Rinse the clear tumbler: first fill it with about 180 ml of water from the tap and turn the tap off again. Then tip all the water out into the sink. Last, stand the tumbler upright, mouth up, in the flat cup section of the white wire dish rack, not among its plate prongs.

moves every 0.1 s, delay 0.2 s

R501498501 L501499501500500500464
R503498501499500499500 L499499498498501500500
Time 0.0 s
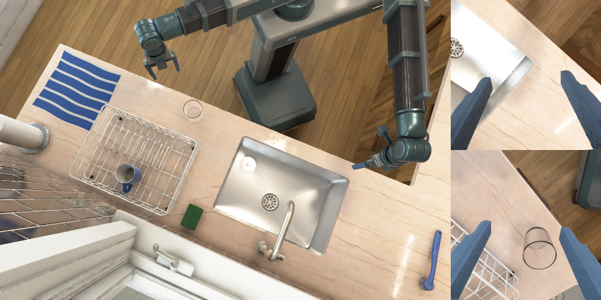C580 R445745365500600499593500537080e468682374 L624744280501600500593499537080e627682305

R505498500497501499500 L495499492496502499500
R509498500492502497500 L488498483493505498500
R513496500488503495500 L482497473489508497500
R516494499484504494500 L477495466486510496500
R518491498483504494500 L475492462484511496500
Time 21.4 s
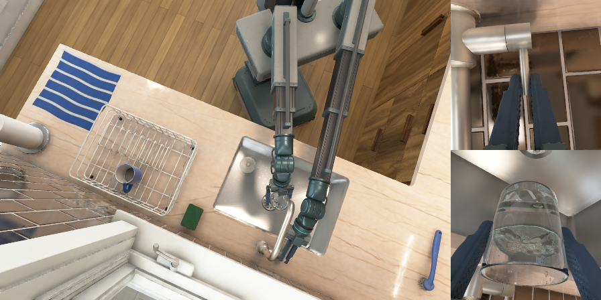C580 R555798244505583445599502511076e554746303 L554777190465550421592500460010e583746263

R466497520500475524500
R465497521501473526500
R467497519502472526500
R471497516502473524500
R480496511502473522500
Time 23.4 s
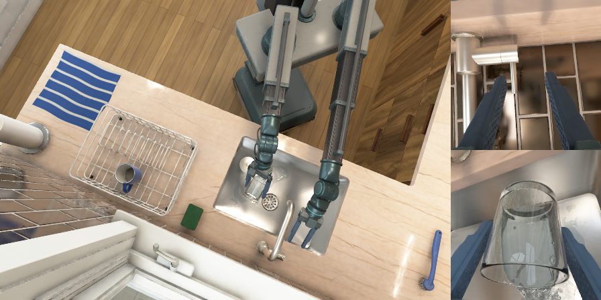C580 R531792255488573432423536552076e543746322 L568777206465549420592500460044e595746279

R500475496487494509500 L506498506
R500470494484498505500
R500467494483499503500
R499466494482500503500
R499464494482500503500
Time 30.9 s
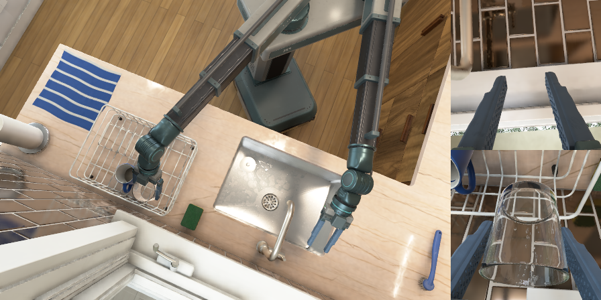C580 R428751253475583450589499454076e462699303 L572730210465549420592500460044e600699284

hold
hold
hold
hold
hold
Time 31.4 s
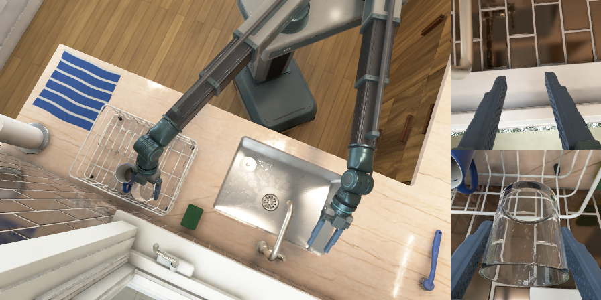C580 R428751253475583450589500454076e461699303 L572730210465549420592500460044e600699284

hold
R501499501 L501499501
R501504501e500507499 L501504501e500507499
R501511502e500514500 L501512502e500514500
R501518502e500520499 L501519502e500520499
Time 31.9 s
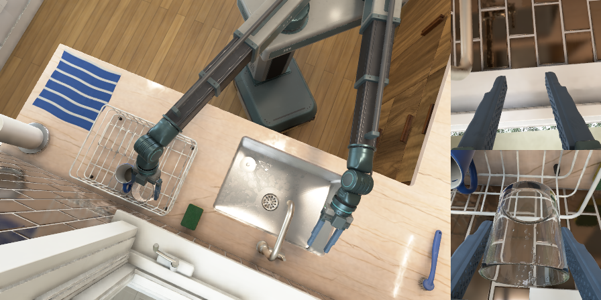C580 R428752253475583450589500454076e461699303 L572730210465549420592500460044e600699284

R501524502e499523497 L501524502e499523498
R501527501e498524495 L501527501e499524497
R501526501e498523496 L501526501e499523497
R500525502e499523498 L500525502e499523498
R500523502e500523500 L500523502e499523499
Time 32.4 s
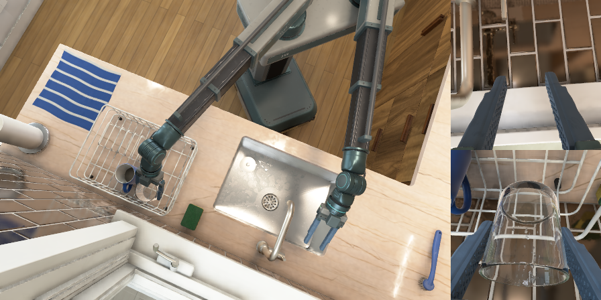C580 R428763253475584451589500454076e461709302 L572742210466550421592500460044e600709284

R501524502e499523499 L501524502e499523499
R501523501e500523499 L501523501e500523499
R501524501e500523499 L501524501e500523499
R501524502e499523499 L501523502e500523499
R501520502e501523501 L501520502e500523501
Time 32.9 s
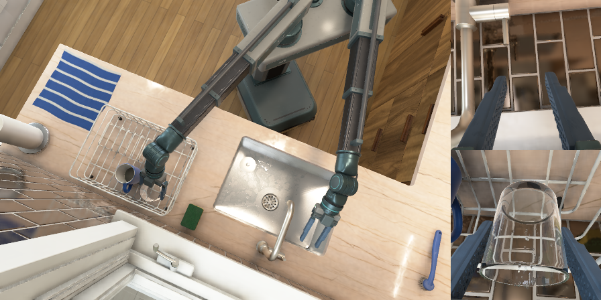C580 R428776253475584451589500454076e461722302 L572755210466550421592500460044e600722284

R500514502e502520503 L501513502e501520501
Re500510501 L500505501e500510500
Le500502499
hold
R500499501
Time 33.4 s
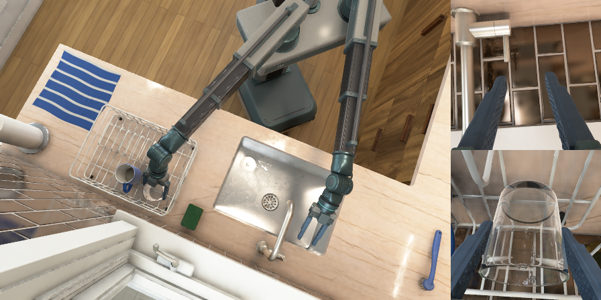C580 R428784254474582450589500454076e461732303 L572762210465549420592500460044e600732284

L501498502
R500499501501500500510
hold
hold
hold
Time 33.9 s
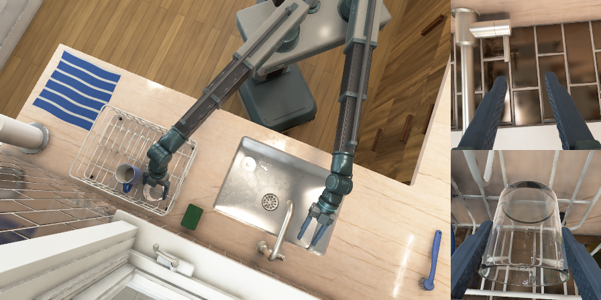C580 R428783254474583450589500454076e461731303 L572762210465549420592500460044e600731284

R501498501500500500500
R502496503499500501500
R503494506497500502500
R505491511495500503500
R507488513493500503500 L500498501
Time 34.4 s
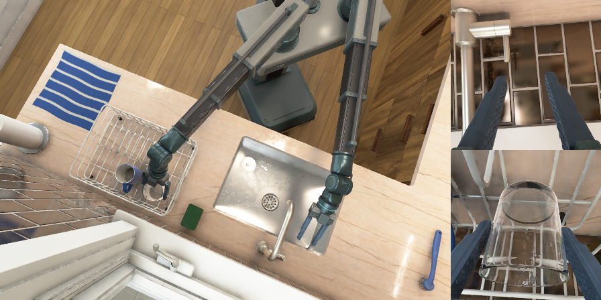C580 R428783254474582449589500454080e461731303 L572763210465549420592500460044e600731284

R506488512493500503500
R504490509495500503500
R502494506497500502500
hold
hold
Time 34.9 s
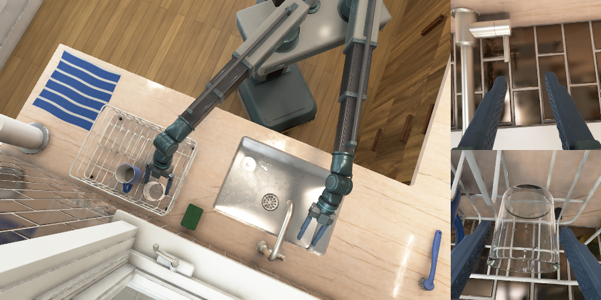C580 R431779259470576442589500454080e466731312 L572763210465549420592500460044e600731284

hold
R501496501 L501496502
R501491501e500494500 L501491502e501494500
R501483501e499486500 L501484501e500486500
R500475501e499480501 L501476501e500480500
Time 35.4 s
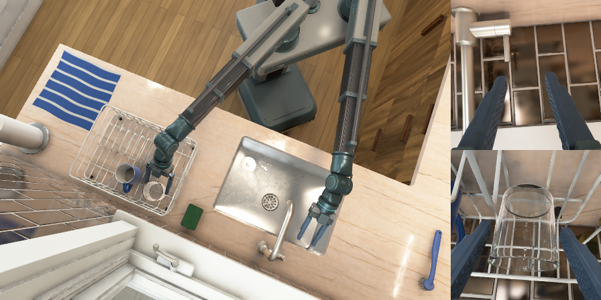C580 R431779259470575442589500454080e467731313 L572762210465549420592500460044e600731284

R500469501e500477502 L501469501e501477501
R500468502e501476503 L501468502e501476502
R501469502e501477502 L501469502e500477501
R501471501e500477501 L500471501e500477500
R501471501e500477500 L500472501e500477499
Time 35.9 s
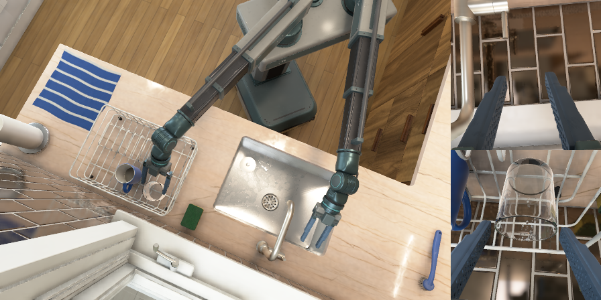C580 R431768259469574440589500454080e467721314 L572751210465548419592500460044e601721284

R500472501e499477500 L500473501e500477500
R500473502e499477499 L501474502e500477499
R501478502e497478497 L501479502e499478498
R501486502e498486497 L501487502e499486498
L500495501
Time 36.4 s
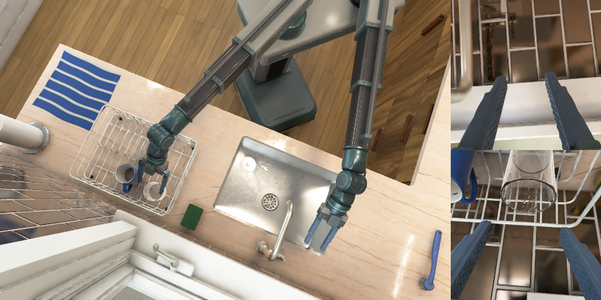C580 R431756259469574441589500454080e467709314 L572739210465548419592500460044e601709284

R500499501 L500499501
hold
hold
hold
hold
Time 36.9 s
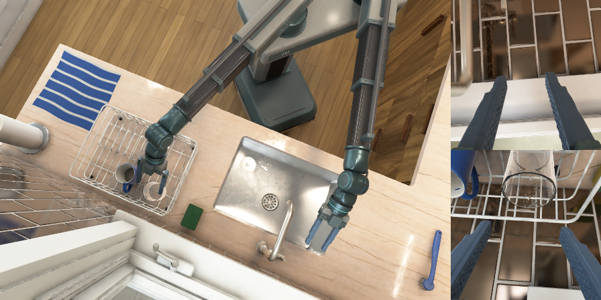C580 R431753259470575442589500454080e467705313 L572736210465549420592500460044e600705284

hold
hold
hold
hold
R501498501
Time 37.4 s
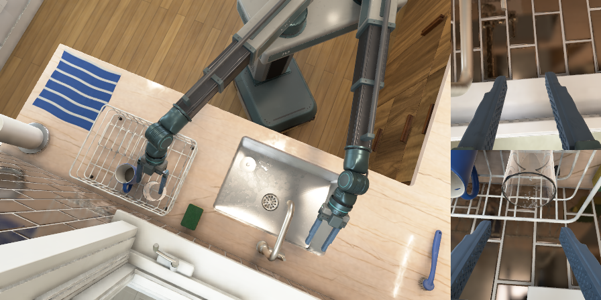C580 R431753259470575442589500454080e467705313 L572736210465549420592500460044e600705284

hold
hold
hold
hold
hold
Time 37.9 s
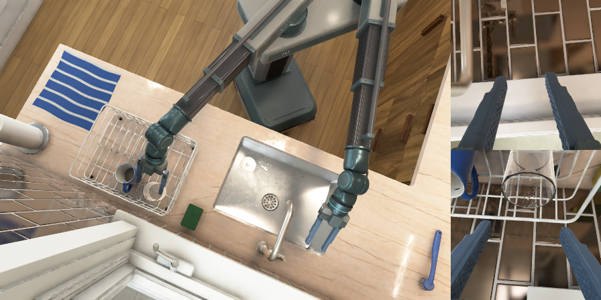C580 R431753259470575442589500454080e467705313 L572736210465549420592500460044e600705284

hold
hold
hold
hold
hold
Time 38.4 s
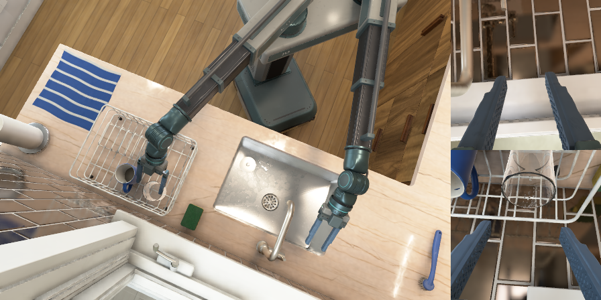C580 R431753259470575442589500454080e467705313 L572736210465549420592500460044e600705284

done
